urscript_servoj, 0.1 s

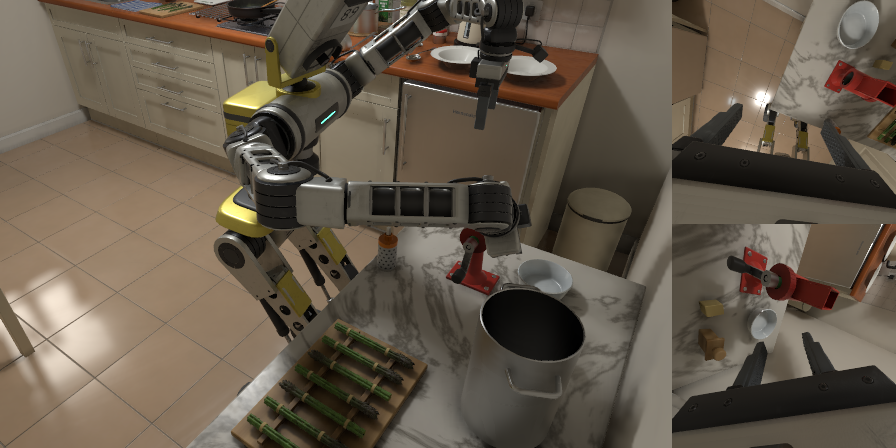R joints 110 48 -109 70 -30 69 -9, 555 -193 1023, 12 75 -65, -39 64 66, 50. L joints 131 24 -106 81 -54 98 -126, 445 106 1104, 0 0 -100, 0 -100 0, 110. Torso joints 326. Base. Camera 586 -954 1539, -35 73 -58, 91 42 -1
servoj([1.9276, 0.8347, -1.9090, 1.2226, -0.5320, 1.2021, -0.1509]) # right
rq_move(139) # right
servoj([2.2884, 0.4174, -1.8548, 1.4057, -0.9377, 1.7141, -2.2027]) # left
rq_move(0) # left
set_torso([0.326])
set_base([0.000, 0.000, 0.0000])

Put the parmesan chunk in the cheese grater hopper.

servoj([1.9296, 0.7954, -1.9181, 1.2047, -0.6084, 1.2191, -0.2380]) # right
set_base([0.000, 0.000, -0.0003])
